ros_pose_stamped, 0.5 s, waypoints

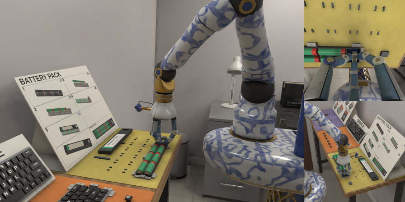R 378 64 27, 1 -4 -100, -52 -86 3, 13, tips 0 -14 146, 14 7 146, -13 7 146. Camera 256 968 378, 17 -96 -22, -98 -18 3
pose: {position: {x: 0.3782, y: 0.0641, z: 0.0266}, orientation: {x: 0.963, y: -0.269, z: 0.012, w: 0.018}}
gripper: {position: 0.0132}
thumb: {thumb_x: 0.0000, thumb_y: -0.0138, thumb_z: 0.1460}
index: {index_x: 0.0136, index_y: 0.0071, index_z: 0.1461}
middle: {middle_x: -0.0130, middle_y: 0.0068, middle_z: 0.1459}

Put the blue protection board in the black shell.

pose: {position: {x: 0.3783, y: 0.0641, z: 0.0267}, orientation: {x: 0.963, y: -0.268, z: 0.012, w: 0.018}}
gripper: {position: 0.0153}
thumb: {thumb_x: 0.0000, thumb_y: -0.0148, thumb_z: 0.1460}
index: {index_x: 0.0147, index_y: 0.0082, index_z: 0.1463}
middle: {middle_x: -0.0140, middle_y: 0.0069, middle_z: 0.1459}
